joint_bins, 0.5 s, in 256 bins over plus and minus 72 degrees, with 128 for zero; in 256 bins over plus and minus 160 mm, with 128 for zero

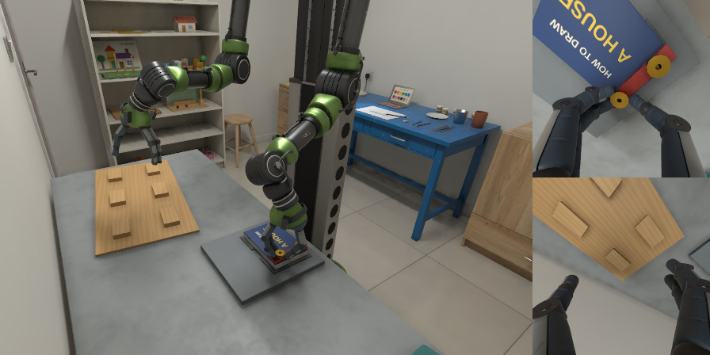R joints -13 8 90 -39 -78 -100, 579 -174 223, 19 5 -98, -47 88 -5, 122, tips 0 -70 146, 12 69 147, -12 69 147. L joints 5 5 68 -32 -88 -64, 450 297 63, 4 -9 -99, -43 89 -10, 21, tips 0 20 145, 12 -19 146, -12 -19 146. Torso joints 834. Base. Camera 957 701 611, -65 -60 -46, -69 73 2

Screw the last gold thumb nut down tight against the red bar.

128 128 128 128 128 128 246 128 128 128 128 128 128 128 128 128 128 127 129 126 131 122 0 128 114 122 128 139 123 128 139 123 128 128 128 128
